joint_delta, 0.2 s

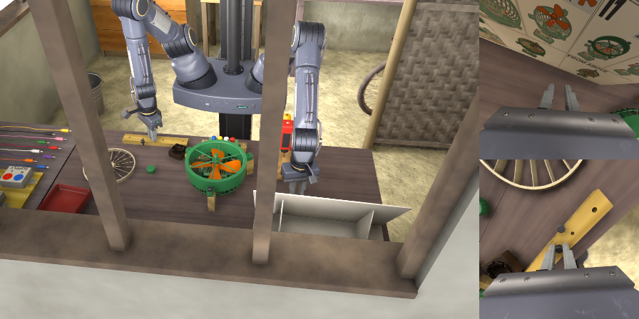R joints -1 42 -29 134 -48 0 73, 290 -285 31, 0 0 -100, -71 -71 0, 14. L joints 0 55 -16 72 -9 51 12, 583 278 92, 0 0 -100, 26 -97 0, 20. Torso joints 581. Base. Camera 1511 174 1085, -73 -7 -68, -10 99 1

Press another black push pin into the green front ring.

R500499500500500500500486 B500500500
